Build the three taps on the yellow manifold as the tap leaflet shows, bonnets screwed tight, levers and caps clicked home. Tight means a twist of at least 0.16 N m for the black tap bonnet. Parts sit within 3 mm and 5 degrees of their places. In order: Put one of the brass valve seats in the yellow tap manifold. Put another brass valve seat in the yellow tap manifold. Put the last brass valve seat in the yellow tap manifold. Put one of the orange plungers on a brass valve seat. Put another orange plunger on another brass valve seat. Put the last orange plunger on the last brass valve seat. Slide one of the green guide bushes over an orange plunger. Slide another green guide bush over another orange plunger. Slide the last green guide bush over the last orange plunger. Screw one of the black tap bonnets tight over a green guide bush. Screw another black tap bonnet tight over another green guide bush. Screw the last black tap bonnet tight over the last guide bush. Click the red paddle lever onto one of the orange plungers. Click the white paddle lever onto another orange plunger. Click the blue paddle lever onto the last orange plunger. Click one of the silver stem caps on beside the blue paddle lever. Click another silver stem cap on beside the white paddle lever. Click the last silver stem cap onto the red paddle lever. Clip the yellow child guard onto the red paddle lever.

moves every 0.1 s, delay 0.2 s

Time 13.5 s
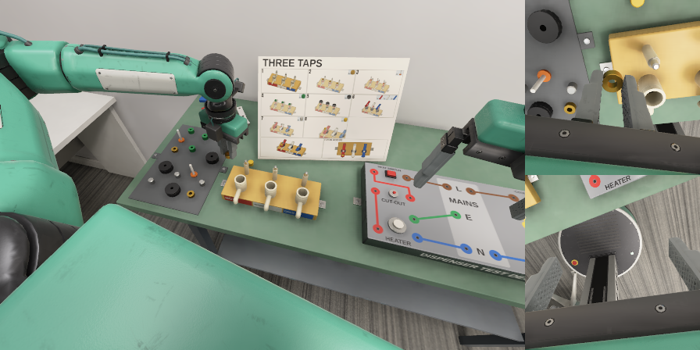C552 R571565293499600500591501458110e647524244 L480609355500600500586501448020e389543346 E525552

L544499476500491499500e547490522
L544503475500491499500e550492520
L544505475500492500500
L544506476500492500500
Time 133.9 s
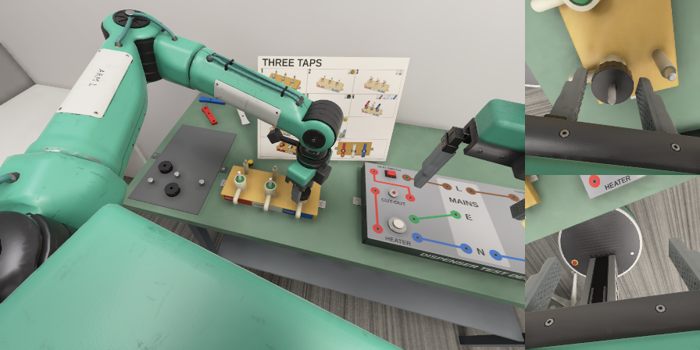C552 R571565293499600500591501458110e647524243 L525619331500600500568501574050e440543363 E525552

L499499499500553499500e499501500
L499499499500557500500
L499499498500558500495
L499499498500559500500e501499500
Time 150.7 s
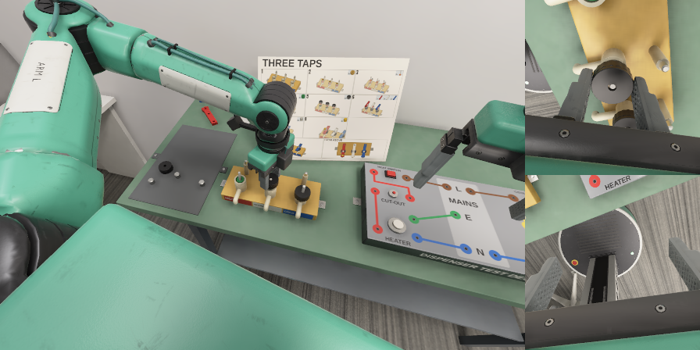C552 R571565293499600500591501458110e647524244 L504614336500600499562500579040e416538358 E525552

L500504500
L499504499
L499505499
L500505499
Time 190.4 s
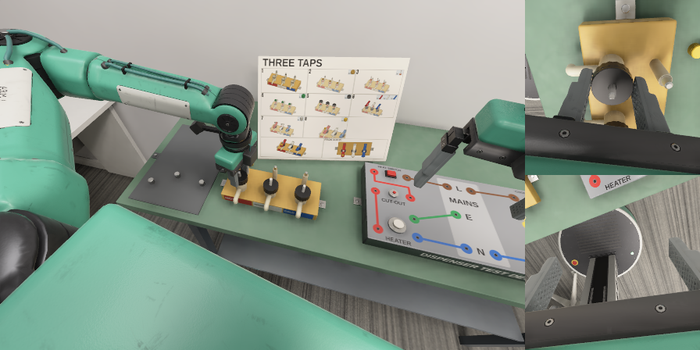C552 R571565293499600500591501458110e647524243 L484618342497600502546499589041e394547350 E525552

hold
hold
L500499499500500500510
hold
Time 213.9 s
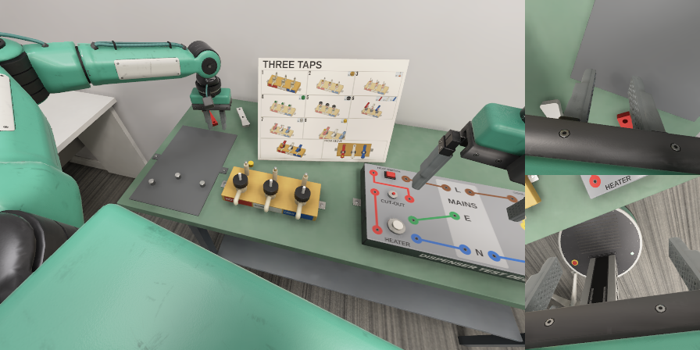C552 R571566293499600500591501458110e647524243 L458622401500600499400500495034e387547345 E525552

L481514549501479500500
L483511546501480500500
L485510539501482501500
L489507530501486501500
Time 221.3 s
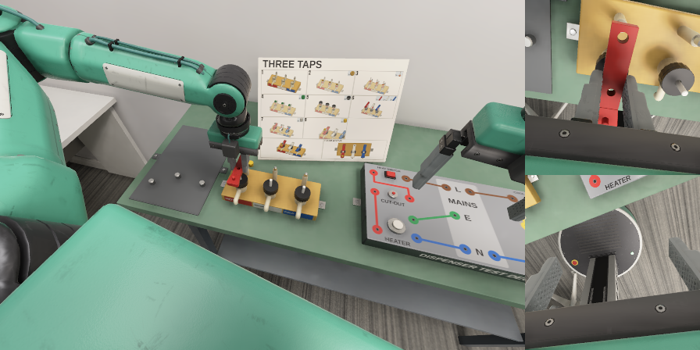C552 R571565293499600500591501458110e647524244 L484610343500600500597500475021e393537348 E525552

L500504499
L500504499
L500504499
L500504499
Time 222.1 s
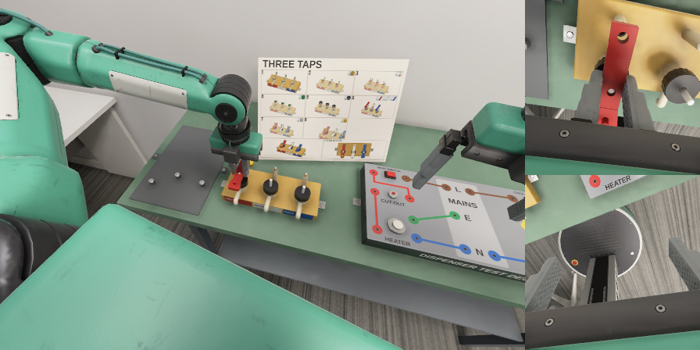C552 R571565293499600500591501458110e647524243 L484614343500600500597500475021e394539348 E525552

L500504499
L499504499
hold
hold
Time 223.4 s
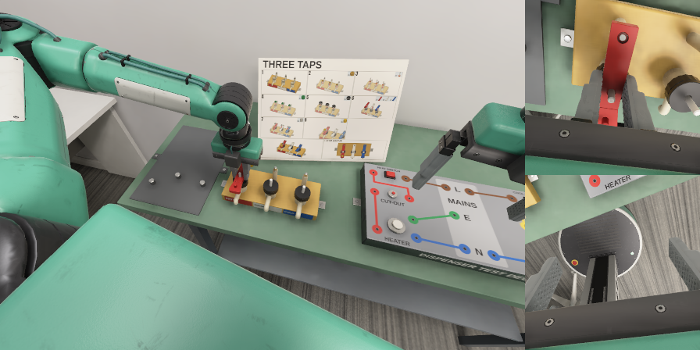C552 R571566294499600501591501458110e647524244 L484618344500600501597500475021e395541349 E525552

hold
L500506498
L500503498
L500500498
L500498498
hold
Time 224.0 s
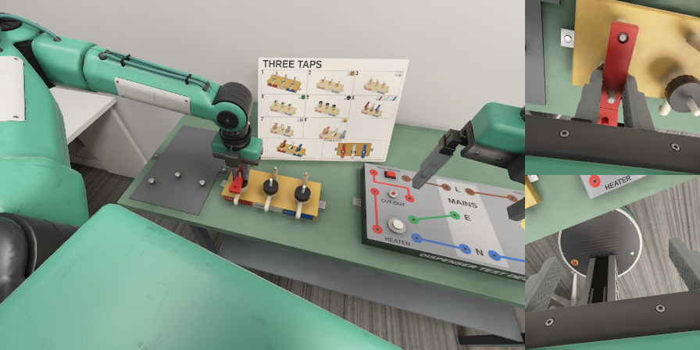C552 R571566294499600500591501458110e647524244 L484617343500600501597500475021e394540349 E525552

hold
L500498498499500500511
hold
hold
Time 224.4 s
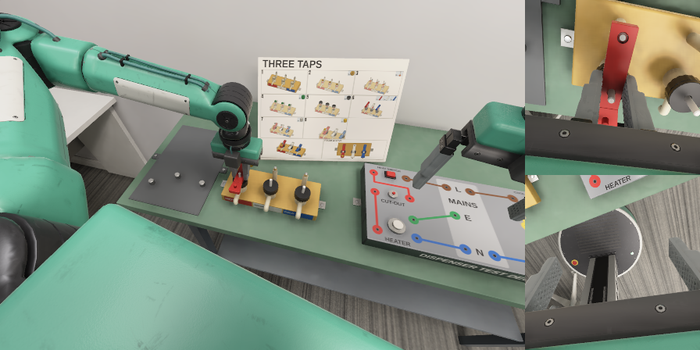C552 R571565293499600500591501458110e647524243 L484617343500600500597500475032e394541349 E525552

hold
L500496499
L500492499
L500487499e500492499
L500484499
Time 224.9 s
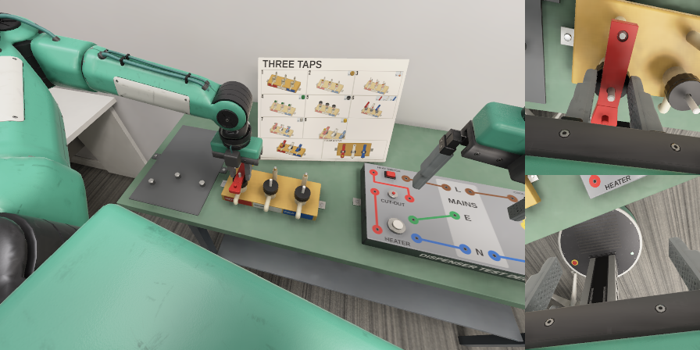C552 R571565293499600500591501458110e647524243 L484616343500600500597500475032e394540349 E525552

L499483501501502500500
L499486506500506500500
L498490516500514500500
L496494527500524500500
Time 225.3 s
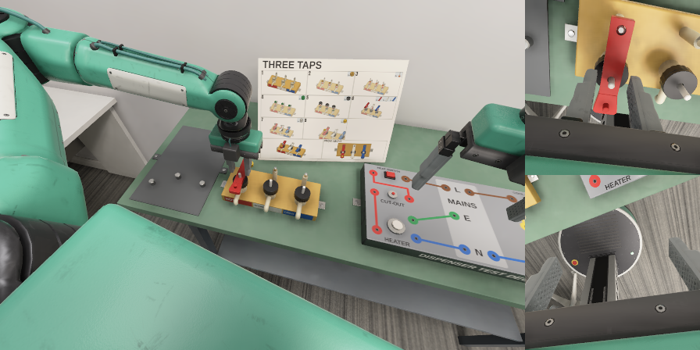C552 R571566293499600500591501458110e647524244 L484610344500600500596500473032e393537348 E525552

L492498536500533500503
L489502544500539499500e495505497
L487505549500542499500e496504498
L485508550501544500500e499506500
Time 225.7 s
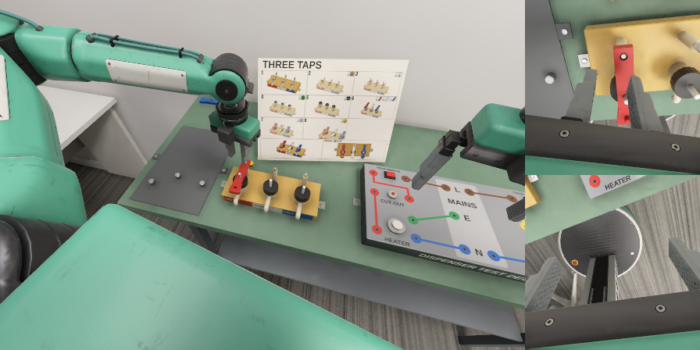C552 R571566293499600500591501458110e647524244 L482609357500600500579500438035e390539346 E525552

L484512549501543500500e501509502
L485514551501543500500e504508504
L487515551501543500500e509507507
L491517552501544500500e516507511
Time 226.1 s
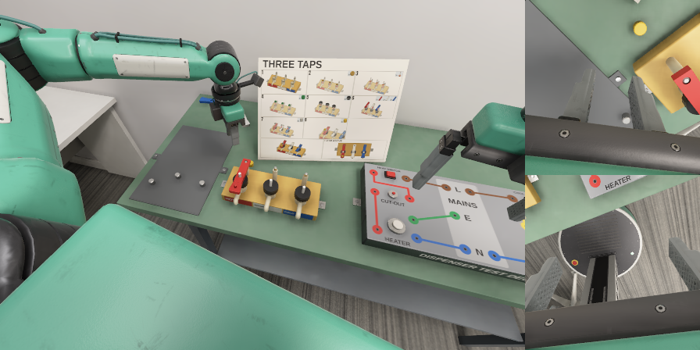C552 R571566293499600500591501458110e647524243 L475613379501600499527499404035e390542346 E525552

L496517552501544500500e522508514
L501517552501543500500e529509517
L505518552501543500500e535511519
L510517552501544499500e538513518
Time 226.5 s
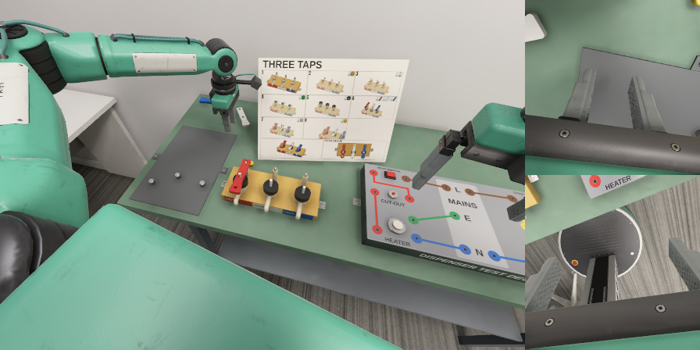C552 R571566293499600500591501458110e647524243 L472620401500600499463499407035e398545351 E525552

L513516547502541499500e540514517
L514514540502537500500e541513515
L512511529501529500500
L509507518501519500500
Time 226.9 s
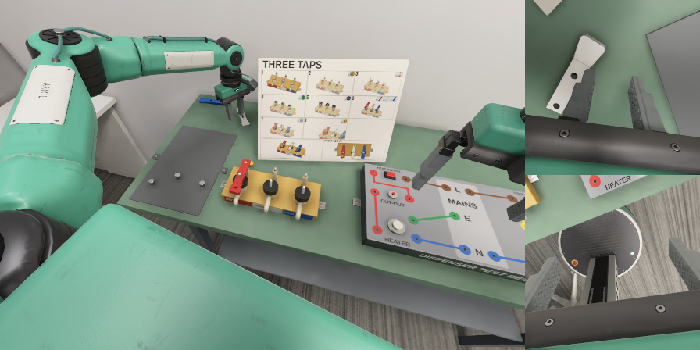C552 R571566293499600500591501458110e647524243 L475628423500600499416500445035e414551358 E525552

L505504509501511500500
L503501503
hold
hold
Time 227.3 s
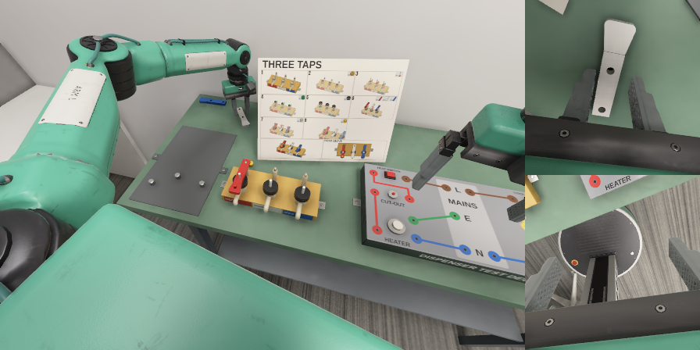C552 R571566293499600500591501458110e647524243 L478631430500600499405500468035e420553360 E525552

hold
L500502499
L500506499
L501509498
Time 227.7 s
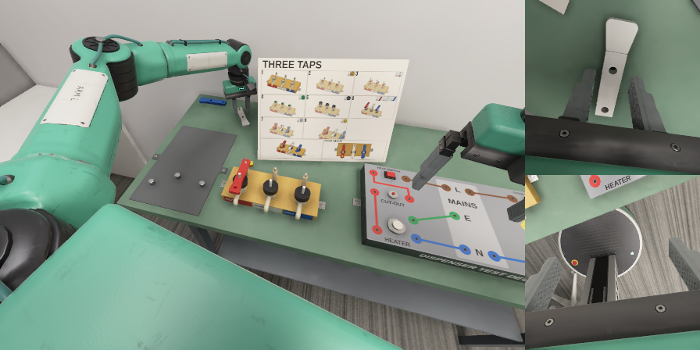C552 R571566293499600500591501458110e647524243 L478632430500600500405500468035e420553360 E525552

L501508499
L500506499
L500504498
hold
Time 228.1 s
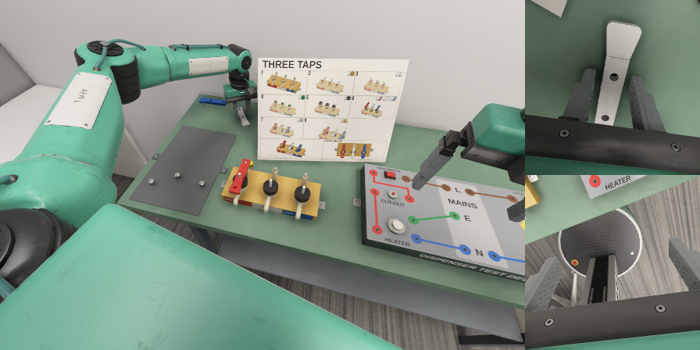C552 R571566293499600500591501458110e647524243 L478636430500600500405500468035e421556361 E525552

hold
L499499499500500500477
hold
L500499499
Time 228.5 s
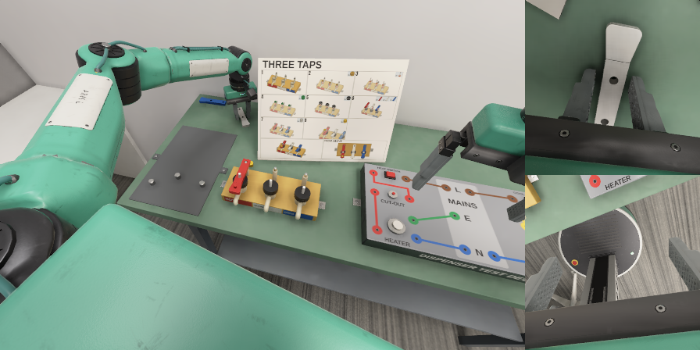C552 R571566293499600500591501458110e647524243 L478636430500600500405500468026e421556361 E525552

hold
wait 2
L498491495501501500500
L495483489501502500500
L491478479500504500500
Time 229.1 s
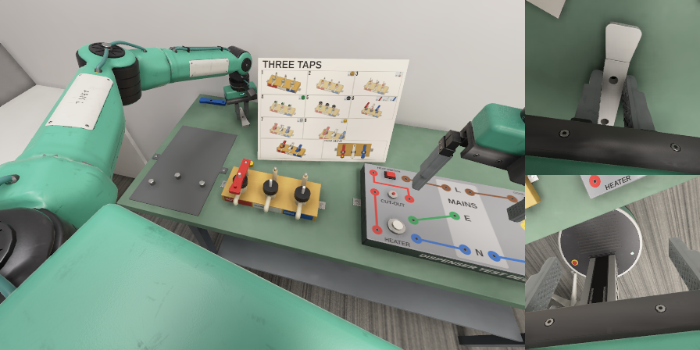C552 R571566293499600500591501458110e647524243 L478636430500600500405500468021e420555360 E525552

L487479470499505500500e474486492
L486479462500506500500e467486488
L486479455500507500500e464488485
L489480451499508500500e468489485
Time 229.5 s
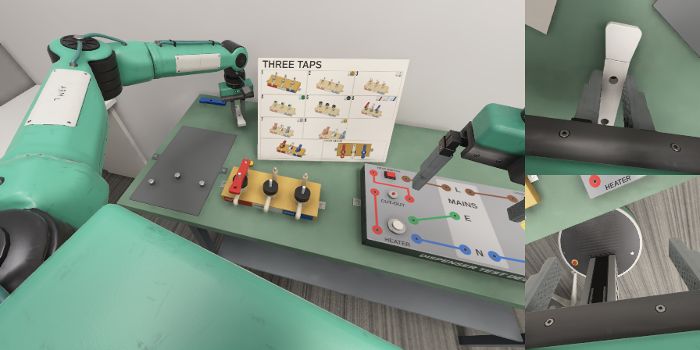C552 R571565293499600500591501458110e647524243 L474627420500600500403500474021e407549356 E525552

L494481450499508500500
L500481450499508500500
L505482450499507500500
L512483451499507501500
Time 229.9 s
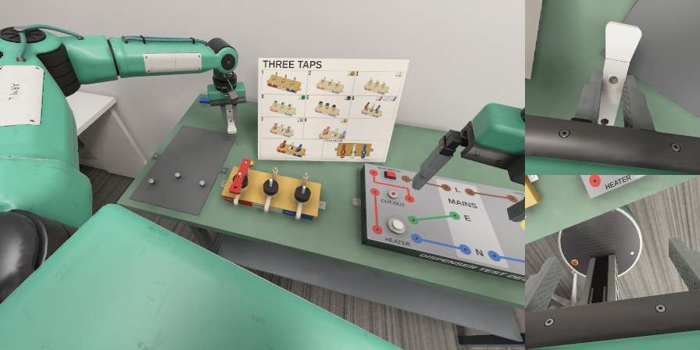C552 R571566293499600500591501458110e647524243 L471620400500600501401500485021e393545349 E525552

L518484452499508501500e500492499
L523485455500508500500e508489503
L527486457500508500500
L529488459499508500500
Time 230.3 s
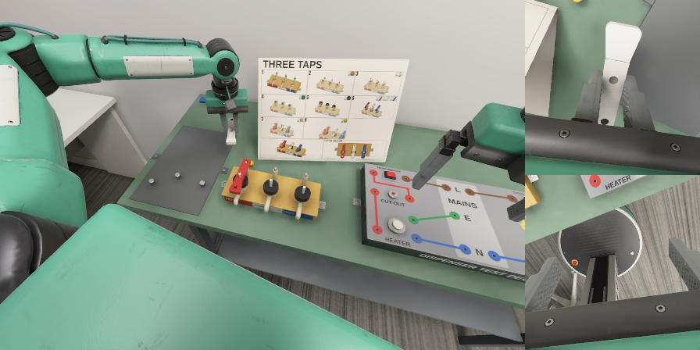C552 R571565293499600500591501458110e647524243 L477612380499600500400499497021e391542347 E525552

L530490461499507500500
L531492461500507500500
L531494460500508500500e529492513
L529497460499508500500e531490512
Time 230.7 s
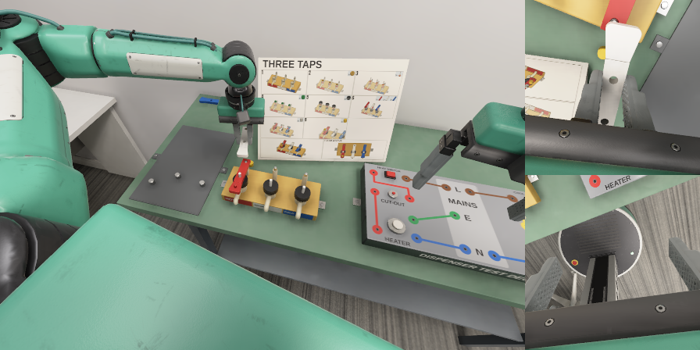C552 R571566293499600500591501458110e647524243 L489608364500600500400499508021e400539352 E525552

L526499460499507500500e531493511
L521501463500506500500
L515503468500506500500
L509504477500504500500
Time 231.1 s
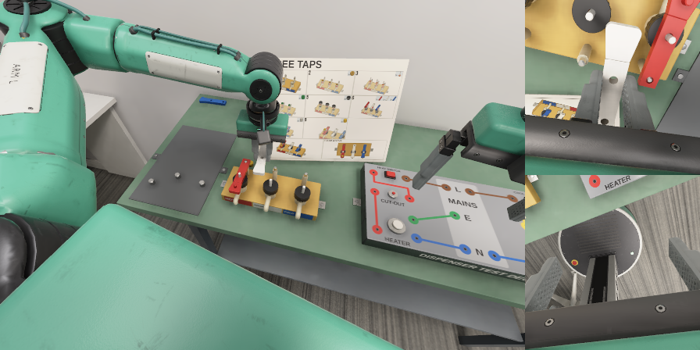C552 R571565293499600500591501458110e647524243 L501607347499600500402499519021e412536356 E525552

L504503485500503500500
L501502493
L500500497
hold
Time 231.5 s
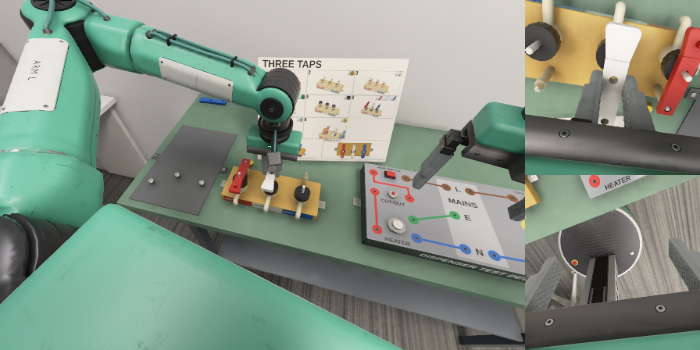C552 R571565293499600500591501458110e647524243 L505609338499600500403499525021e417536358 E525552

hold
hold
L499501499
L498502498499499500500
L498504498
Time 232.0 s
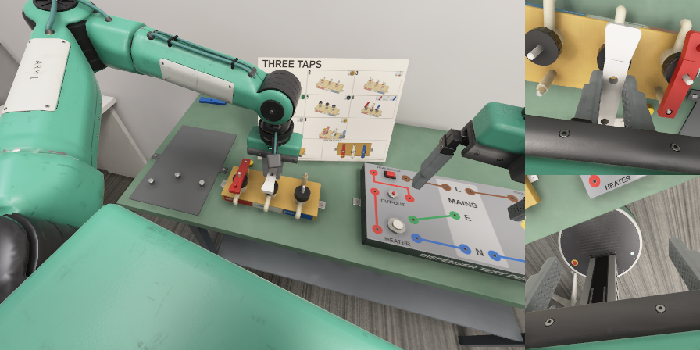C552 R571565293499600500591501458110e647524243 L505609338499600500403499525021e417536358 E525552

L499504499
L500504500
L500504499
L500504499
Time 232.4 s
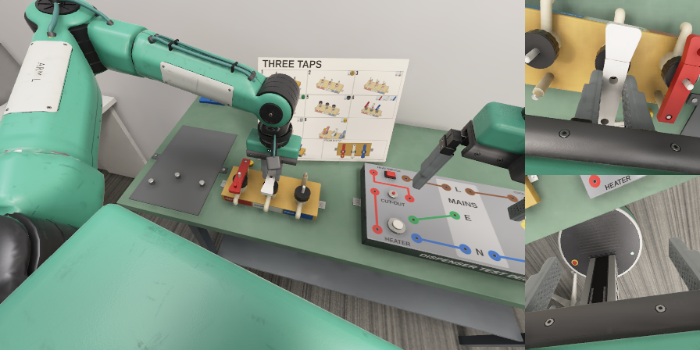C552 R571565293499600500591501458110e647524243 L505611338499600499403499524021e417538358 E525552

L500504499
L500504499
L500504499
L499504499
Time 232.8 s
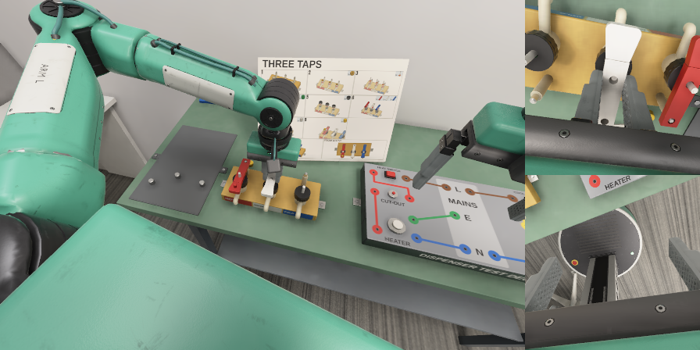C552 R571565293499600500591501458110e647524243 L505613338499600499403499524021e417539358 E525552

L499504499
L499504499
L500504499
hold
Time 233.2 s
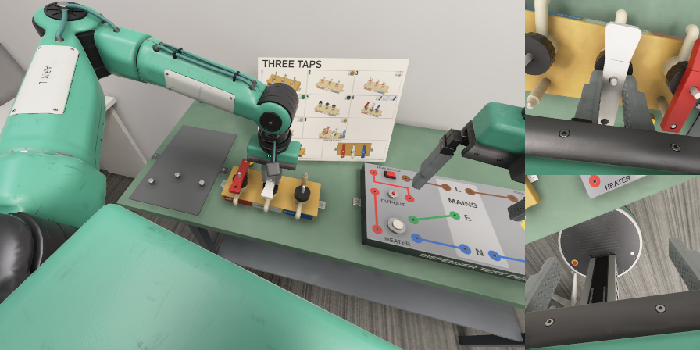C552 R571565293499600500591501458110e647524243 L505615338499600499403499524021e417540359 E525552

hold
hold
L500503499
L500506499
L500507499
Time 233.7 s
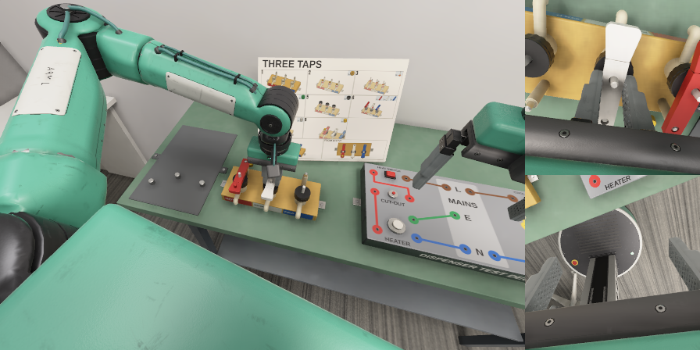C552 R571565293499600500591501458110e647524243 L505616338499600499403499524021e418541359 E525552

L500510499
L499511499
L500511499500500500500
hold
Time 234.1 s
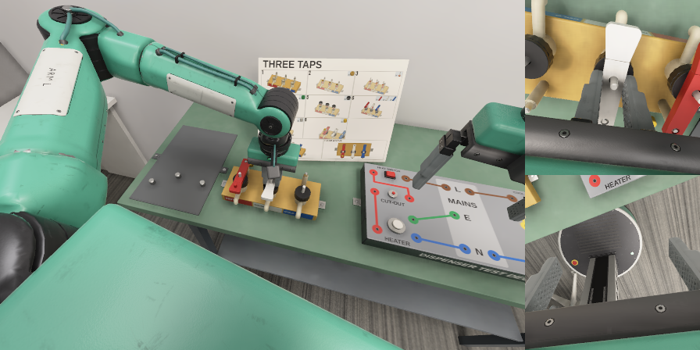C552 R571566294499600501591501458110e648524244 L505617338499600500403499524021e418541360 E525552

hold
L500508499
L500505499
L500502499e503497500
L500499499
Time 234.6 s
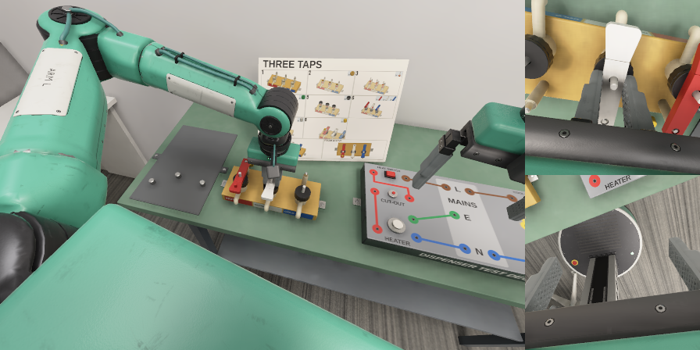C552 R571566294499600500591501458110e647524244 L505617338499600500403499524021e417541359 E525552

L500498499
hold
hold
L500498499500500500511
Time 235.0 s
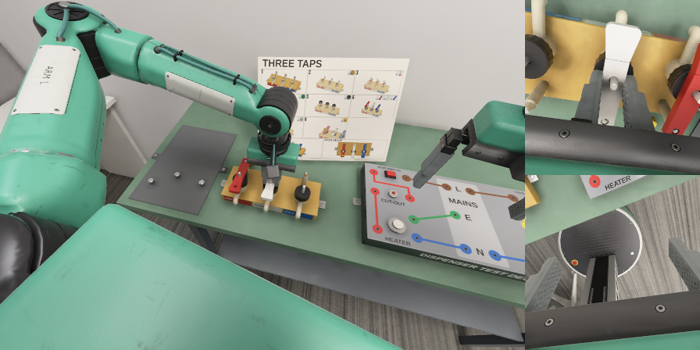C552 R571565293499600500591501458110e647524243 L505616338499600500403499524021e417540359 E525552

hold
hold
hold
L500499499
L500492499
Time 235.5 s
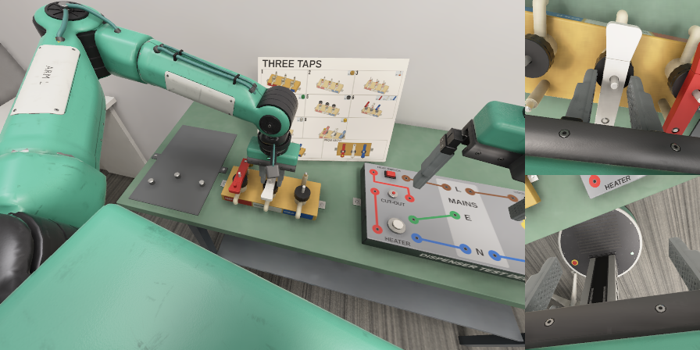C552 R571565293499600500591501458110e647524243 L505616338499600500403500524032e417540359 E525552

L499484499
L498480500
L498480503500499500500
L494482510501495500500
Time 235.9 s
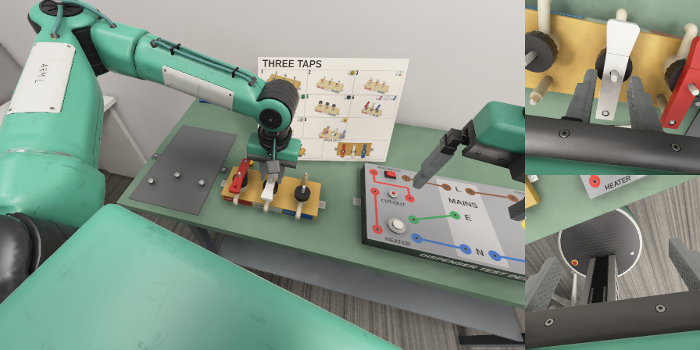C552 R571565293499600500591501458110e647524243 L505611338499600500403500524032e416537358 E525552

L489486519501492500500
L484490530501488499500
L479493538501484499503e474499490
L475497543502482500500
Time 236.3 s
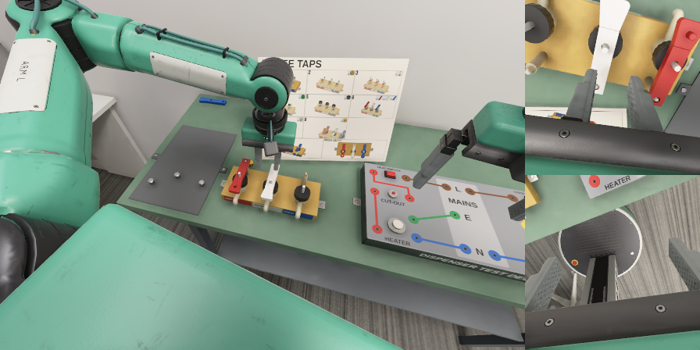C552 R571565293499600500591501458110e647524244 L501605346500600501401500513032e409536355 E525552

L474500546502481500500
L474503547502481499500
L473505547502482499500
L473508546502482499500
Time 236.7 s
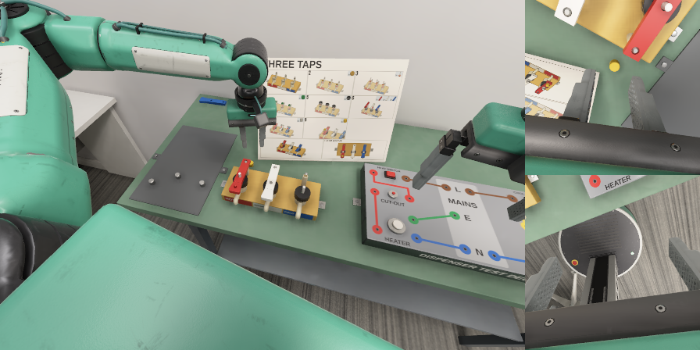C552 R571566293499600500591501458110e647524243 L490605366500600503401501485035e398538351 E525552

L473509546502481499500e490506495
L474511546502481499500e492504496
L474512546503482499500e495506498
L474514547503482498500e498508500
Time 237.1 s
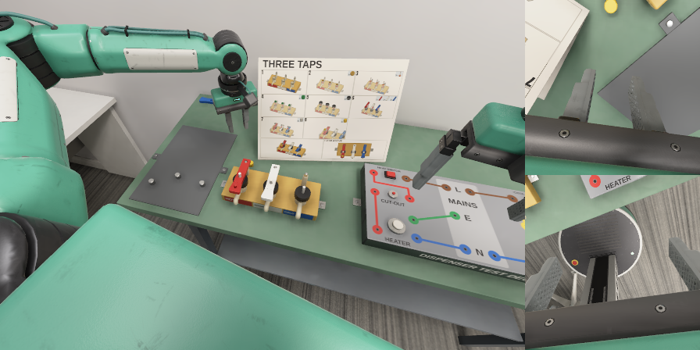C552 R571565293499600500591501458110e647524243 L478609386501600505409503458035e392541348 E525552

L474515547502481498500e500508501
L475515547502481498500e505508504
L476515547502482499500e510508507
L477515548502482498500e513509509
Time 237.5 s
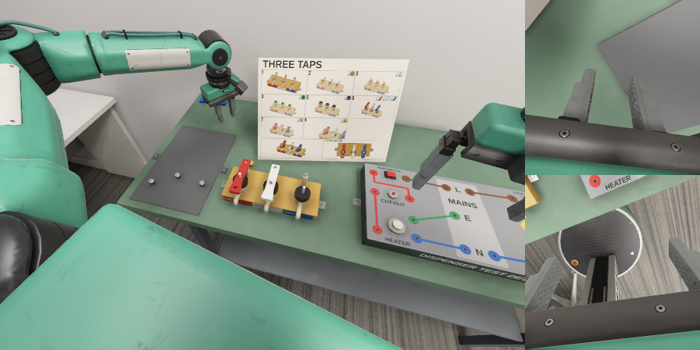C552 R571565293499600500591501458110e647524243 L466616407502600507424506435035e392544348 E525552

L478515548502481498500e516509510
L478514548502481498500e520510512
L480514549502482498500e524510512
L481512550502482497500
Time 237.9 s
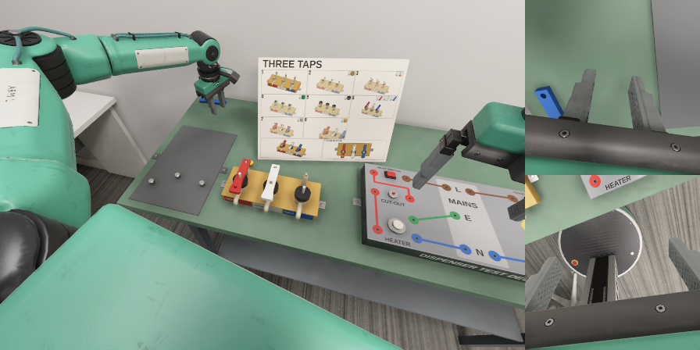C552 R571565293499600500591501458110e647524243 L456623428502600509445509417035e397548351 E525552

L482511548502482497500
L485510543502483498500
L489508536502486498500
L493504525502490499500
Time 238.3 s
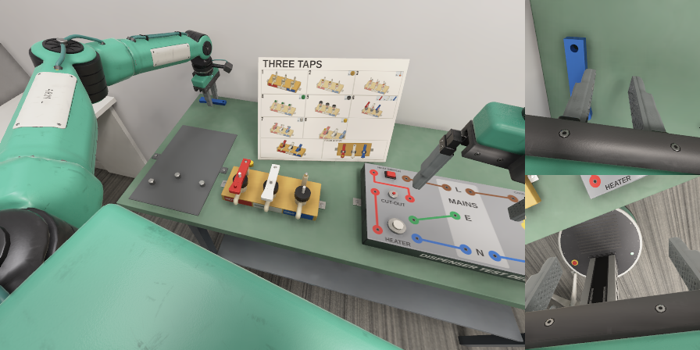C552 R571565293499600500591501458110e647524243 L447629448503599512470512406035e410554357 E525552

L497502514502494500500
L500500505501497500500
L501499500
hold
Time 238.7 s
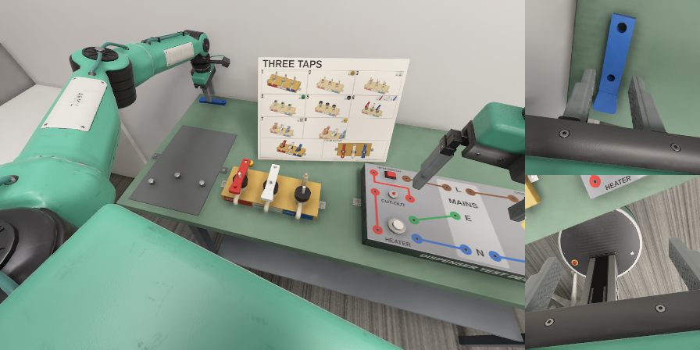C552 R571565293499600500591501458110e647524243 L444631456503599513480514403035e419558360 E525552

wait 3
L501498497
hold
L500498498
hold
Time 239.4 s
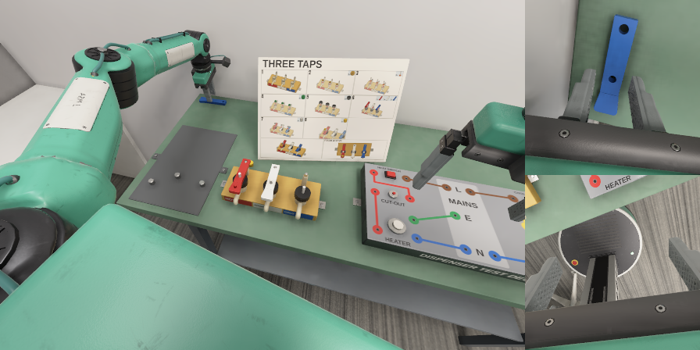C552 R571565293499600500591501458110e647524243 L445631456503599513480514403035e418558360 E525552

hold
L501502498500501500500
L502507499
L502509499500501500500
L502509499
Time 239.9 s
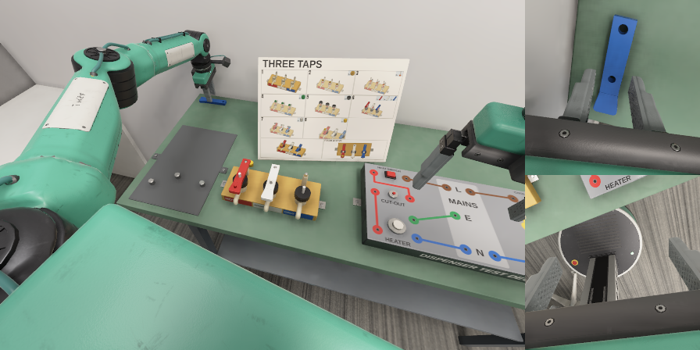C552 R571565293499600500591501458110e647524243 L445632456503599513479514403035e419559360 E525552

L501506499
L500504498
L500501498
hold
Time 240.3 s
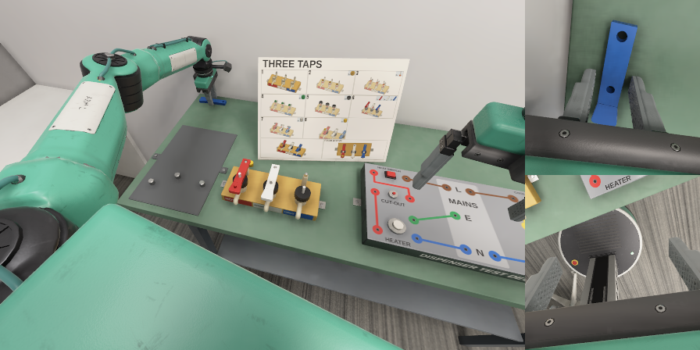C552 R571565293499600500591501458110e647524243 L445636456503599513479513403035e421561360 E525552

L500499498501500500477
hold
hold
hold
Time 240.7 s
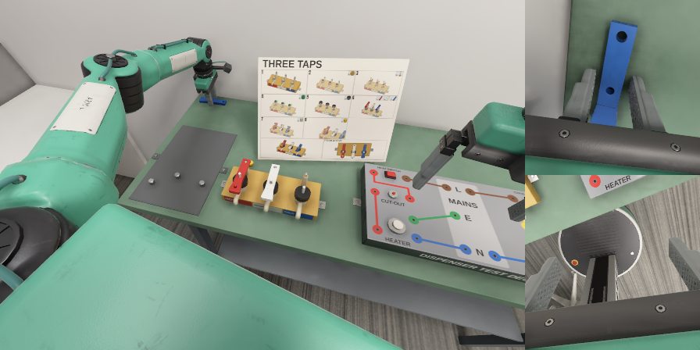C552 R571565293499600500591501458110e647524243 L445636456503599514479514403022e420561360 E525552

L501499499
hold
hold
L500499498
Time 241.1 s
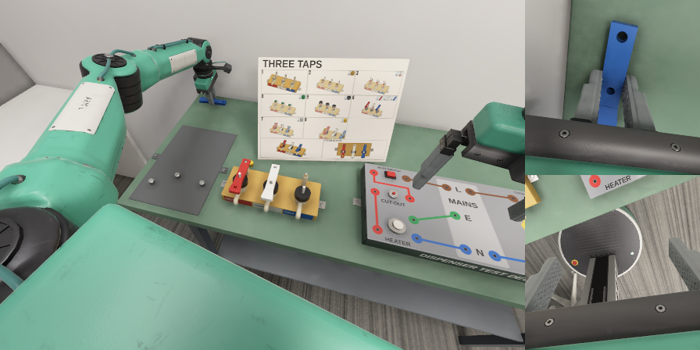C552 R571565293499600500591501458110e647524243 L445636456503599514479514403021e420561360 E525552

hold
L500498498
L500493497
L501486495500499500500
L504481487499496500500e491485499
L508478477499493500500
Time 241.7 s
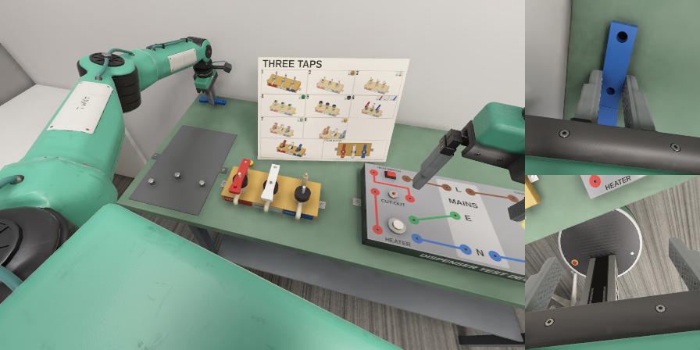C552 R571565293499600500591501458110e647524243 L445634455503599514479514403021e418559359 E525552

L512476466499490500500
L514477457498488499500
L515478451498486499500
L516479448498485500500
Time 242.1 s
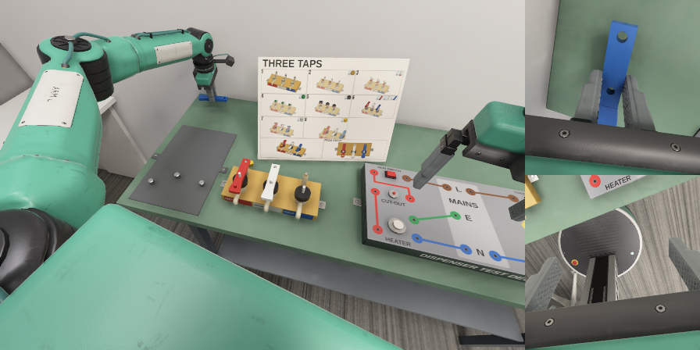C552 R571565293499600500591501458110e647524243 L450624443501599513493513401021e405550355 E525552

L516481447498484500500e479484488
L516482446498484500500e481486488
L516483446498485500500
L517484447498485500500
